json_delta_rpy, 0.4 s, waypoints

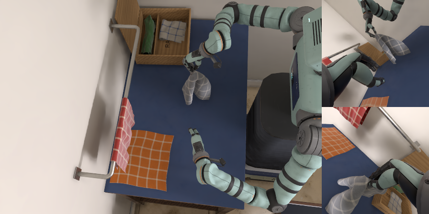R 498 -67 250, 0 9 -100, 100 0 0, 0, tips 11 31 105, 19 42 105, 3 44 106. L 469 193 132, 24 -52 -82, -35 74 -58, 30, tips 13 -18 104, 18 -61 105, 3 -61 105. Base. Camera 453 565 1364, 13 -37 -92, -99 -12 -9

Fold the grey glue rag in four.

{"right": {"position": {"x": -1.7, "y": -2.2, "z": -2.0}, "rotation": {"roll": -0.1, "pitch": 0.3, "yaw": -0.1}, "thumb": {"thumb_x": 3.5, "thumb_y": 15.7, "thumb_z": -5.7}, "index": {"index_x": -2.0, "index_y": -10.2, "index_z": -4.6}, "middle": {"middle_x": 0.7, "middle_y": -6.3, "middle_z": -3.2}}, "left": {"position": {"x": 0.0, "y": 1.1, "z": 0.5}, "rotation": {"roll": 0.3, "pitch": 0.1, "yaw": 0.3}, "grip": 0.38, "thumb": {"thumb_x": 0.1, "thumb_y": 0.8, "thumb_z": -0.2}, "index": {"index_x": 0.2, "index_y": -0.8, "index_z": 0.1}}, "base": {"forward": -0.8, "left": 0.0, "turn_left": 0.0}}
